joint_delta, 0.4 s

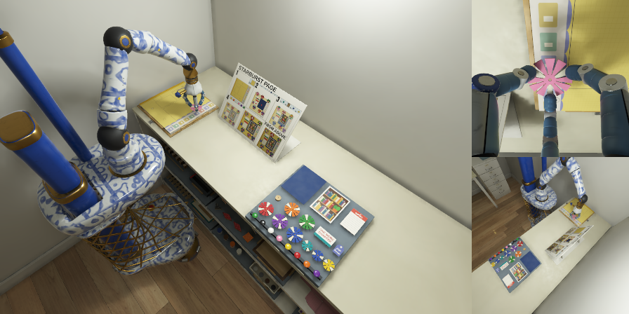R joints -37 33 -31 104 22 49 -65, 506 102 72, 0 -1 -100, 50 87 -1, 42, tips 0 -29 146, 25 15 147, -25 14 146. Torso joints 487. Base. Camera -63 -812 983, 42 45 -79, 73 -68 0

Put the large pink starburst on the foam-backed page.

R443587512338519575606485t500504499i495497498m505497498 B500500500
